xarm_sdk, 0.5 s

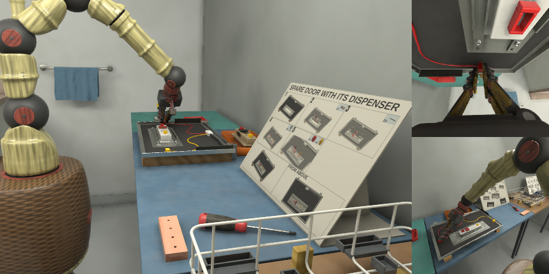R 478 319 32, -12 69 -71, -99 -17 0, 11. Camera 431 -1037 301, 17 95 -25, 99 -17 2
arm.set_servo_cartesian([478.4, 318.5, 32.2, 179.8, 44.8, -80.2])
arm.set_gripper_position(72)

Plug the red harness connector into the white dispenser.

arm.set_servo_cartesian([477.7, 316.9, 48.5, 180.2, 43.7, -79.9])
arm.set_gripper_position(2)
